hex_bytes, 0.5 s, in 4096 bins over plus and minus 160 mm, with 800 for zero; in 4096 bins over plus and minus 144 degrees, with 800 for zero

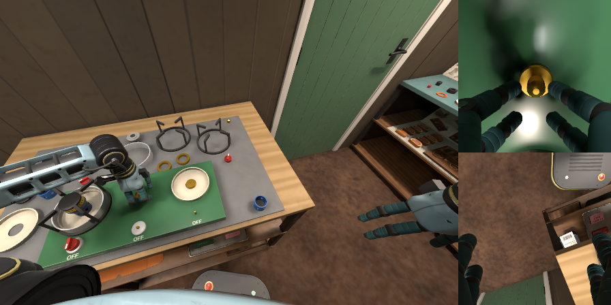R 371 392 105, 0 100 -1, -99 0 11, 112, tips 19 -66 131, 19 66 131, -19 66 131, -19 -66 131. L -295 541 267, 0 100 0, -25 0 97, 25, tips 18 21 131, 19 -21 131, -19 -21 131, -19 21 131. Base. Camera 611, 0 77 64, 100 0 0

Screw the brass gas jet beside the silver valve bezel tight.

80080080080080080000080080080080080080080080080080080080087D8C8802801801499CA28007E48038008168018008218008007E2804800800800
